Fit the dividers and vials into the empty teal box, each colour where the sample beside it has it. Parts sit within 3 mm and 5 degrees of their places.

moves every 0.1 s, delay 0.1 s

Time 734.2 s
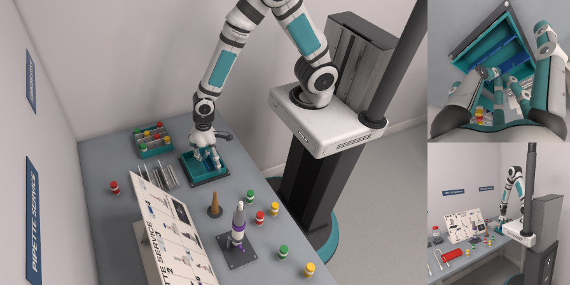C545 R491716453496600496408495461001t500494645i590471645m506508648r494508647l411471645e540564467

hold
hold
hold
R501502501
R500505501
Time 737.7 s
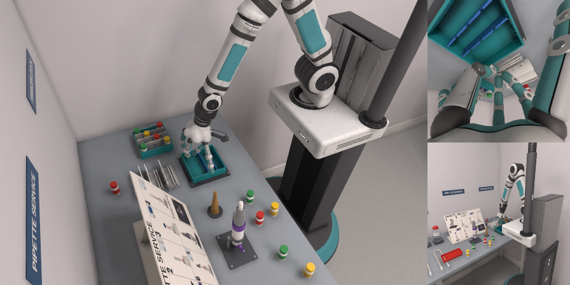C545 R478706448466594491414465463009t500487646i612464630m508510647r492510647l388464630e548559467

R449497477494499518500
R446497475497499506500
R447498477501500494500
R455498481504500486500
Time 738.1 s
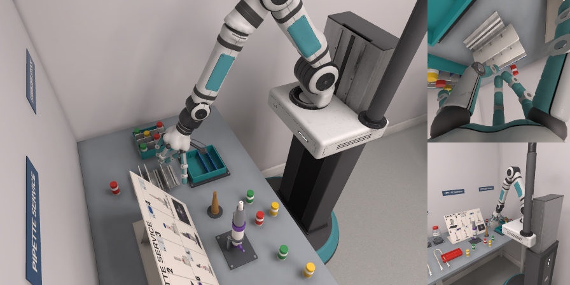C545 R453705438450585485422448465010t500487646i612464629m508510647r492510647l387463629e540565464

R462498483505500482500
R467499485506500481500
R472501488506500481500
R476502490506500482500
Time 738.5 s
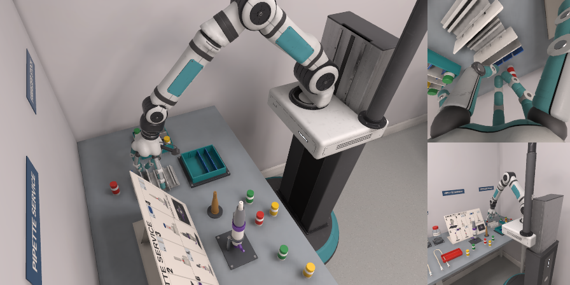C545 R436706430479598494410479462010t500487646i612464629m508510647r492510647l387463629e524580458

R479505492505500484500
R484511494504500488500
R490514496503500492500
R496510498501500496500
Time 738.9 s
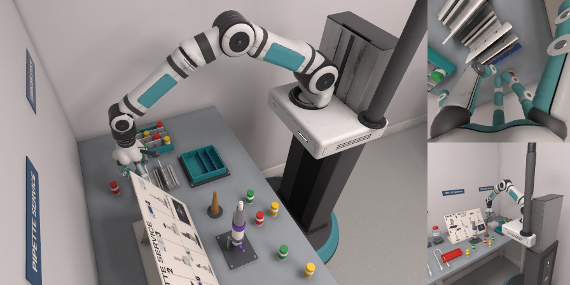C545 R429710427499600500408499461010t500487646i612464629m508510647r492510647l387463629e514596454

R500506500
hold
R501501502
hold
